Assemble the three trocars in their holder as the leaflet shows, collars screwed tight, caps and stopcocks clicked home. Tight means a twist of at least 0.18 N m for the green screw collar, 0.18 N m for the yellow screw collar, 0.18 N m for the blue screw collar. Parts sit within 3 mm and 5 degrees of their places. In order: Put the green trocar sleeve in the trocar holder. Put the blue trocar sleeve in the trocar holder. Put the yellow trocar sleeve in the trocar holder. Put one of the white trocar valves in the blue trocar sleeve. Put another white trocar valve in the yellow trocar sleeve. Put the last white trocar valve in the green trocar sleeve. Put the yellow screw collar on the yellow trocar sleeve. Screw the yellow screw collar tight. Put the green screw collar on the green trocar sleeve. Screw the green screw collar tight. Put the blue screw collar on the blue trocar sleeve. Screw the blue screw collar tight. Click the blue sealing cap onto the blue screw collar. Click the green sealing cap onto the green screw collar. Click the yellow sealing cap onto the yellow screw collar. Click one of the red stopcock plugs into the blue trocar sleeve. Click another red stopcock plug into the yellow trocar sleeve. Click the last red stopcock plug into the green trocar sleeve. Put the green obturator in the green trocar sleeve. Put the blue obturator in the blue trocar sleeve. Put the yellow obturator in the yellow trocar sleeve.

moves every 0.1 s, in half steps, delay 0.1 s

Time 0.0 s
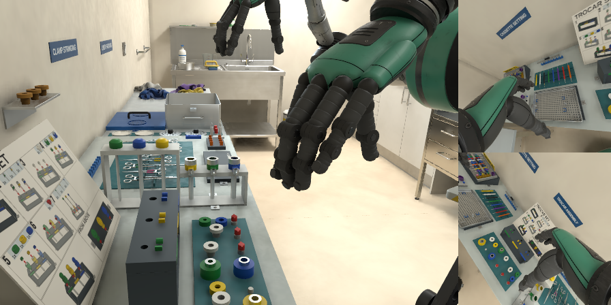C519 R509512436500600500415500447096t515488623i521606624m504606625r487607622l472604602e564520502 L524531340500600500585500553096t515512623i521394624m504394625r487393622l472396602e603515297

hold
R500506500e495512495 L500506500e493524507
R500520500e483538488 L500522500e486564514
R498538498e476564483 L500540500e481598522
R498548498e472576479 L498548500e479608526
R498540498e472570479 L498540500e478598530
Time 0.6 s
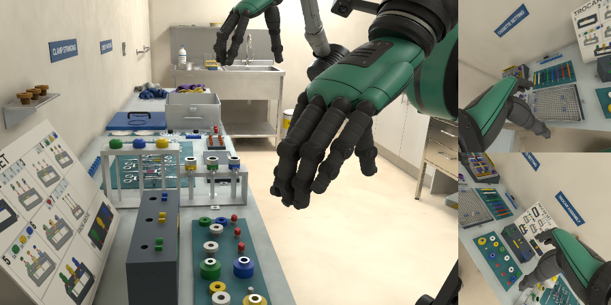C519 R509517435500600500415500447096t515488623i521606624m504606625r487607622l472604602e562527500 L525537340500600501585500553096t515512623i521394624m504394625r487393622l472396602e601526299

R500526500e472556479 L500528502e480580532
Re478532481 L504508502e487552529
R504498500 Le494522517
R504496500
hold
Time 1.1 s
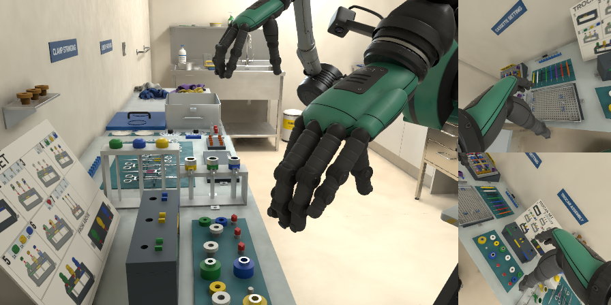C519 R509522435500600500415499447096t515488623i521606624m504606625r487607622l472604602e556538496 L524541340500600501585500553096t515512623i521394624m504394625r487393622l472396602e597543306

hold
B501499498
B504492489
B509481474
B514469457
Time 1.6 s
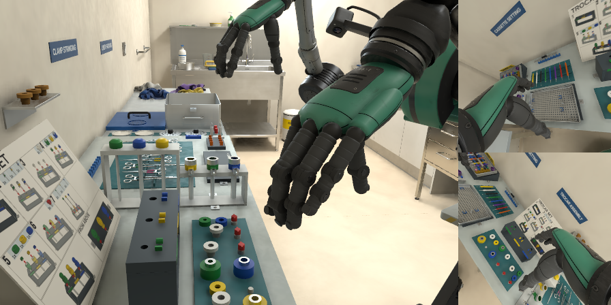C519 R509521438499600500414499449096t515488623i521606624m504606625r487607622l472604602e556538497 L523541342499600501586500551096t515512623i521394624m504394625r487393622l472396602e596543307

B518459443
B520452433
B522447427
B522446426
B521449429
